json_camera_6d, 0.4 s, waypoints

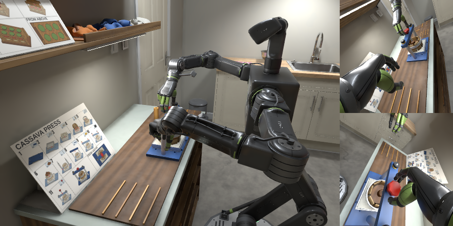R -3 -23 1217, 0 91 41, -49 35 -80, 55, tips 15 11 125, 24 82 125, 6 81 125, -10 40 66, -21 39 60. L -21 108 896, -10 78 61, 32 61 -73, 41, tips 15 -19 124, 24 -74 126, 6 -75 126, -10 -40 66, -22 -39 60. Base. Camera 699, 0 -91 -40
{"right": {"position": [-0.003, -0.023, 1.217], "rotation": [0.874, 0.201, -0.443, -0.487, 0.353, -0.799], "gripper": 0.055, "thumb": [0.015, 0.011, 0.125], "index": [0.024, 0.082, 0.125], "middle": [0.006, 0.081, 0.125], "ring": [-0.010, 0.040, 0.066], "little": [-0.021, 0.039, 0.060]}, "left": {"position": [-0.021, 0.108, 0.896], "rotation": [0.941, -0.130, 0.312, 0.324, 0.606, -0.726], "gripper": 0.041, "thumb": [0.015, -0.019, 0.124], "index": [0.024, -0.074, 0.126], "middle": [0.006, -0.075, 0.126], "ring": [-0.010, -0.040, 0.066], "little": [-0.022, -0.039, 0.060]}, "base": [0.000, 0.000, 0.000]}

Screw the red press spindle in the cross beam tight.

{"right": {"position": [-0.003, -0.021, 1.218], "rotation": [0.943, -0.132, 0.305, 0.332, 0.393, -0.857], "gripper": 0.054, "thumb": [0.015, 0.012, 0.125], "index": [0.024, 0.081, 0.125], "middle": [0.006, 0.080, 0.125], "ring": [-0.010, 0.041, 0.066], "little": [-0.021, 0.039, 0.060]}, "left": {"position": [-0.021, 0.108, 0.896], "rotation": [0.941, -0.129, 0.312, 0.324, 0.606, -0.726], "gripper": 0.040, "thumb": [0.015, -0.019, 0.124], "index": [0.024, -0.074, 0.126], "middle": [0.006, -0.075, 0.126], "ring": [-0.010, -0.040, 0.066], "little": [-0.021, -0.039, 0.060]}, "base": [0.000, 0.000, 0.000]}
